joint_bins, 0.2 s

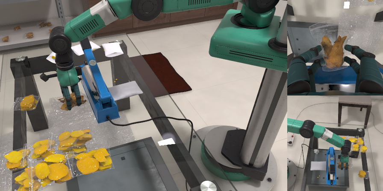R joints -36 85 32 0 61 76, 609 405 33, 2 2 -100, 77 -64 0, 56, tips 18 -40 146, 18 32 146, -18 31 146, -18 -32 146. Torso joints 605. Camera 7 1016 692, 34 -71 -62, -90 -43 -1

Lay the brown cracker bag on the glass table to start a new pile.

128 118 133 128 133 128 109 128 128 128 128 128 128 128 128 128 128 128 128 128
